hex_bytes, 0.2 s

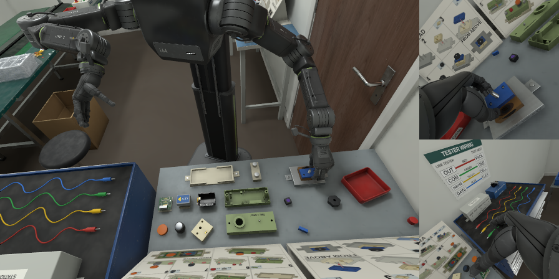R -366 373 450, 50 58 -65, -86 24 -44, 81, tips 13 -10 103, 18 89 104, 3 90 105, -11 90 102, -24 88 86. L 288 719 422, 0 100 0, -3 0 100, 31, tips 13 -18 104, 20 -62 105, 5 -62 105, -8 -34 55, -18 -33 50. Base. Camera 1563, -10 76 65, 99 13 0

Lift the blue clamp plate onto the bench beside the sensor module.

800800800800800800000800800800800800800800800800800800800800800800800800800800800800D1180C7AB7E58008237FD8008237F0800800800800800800800800800
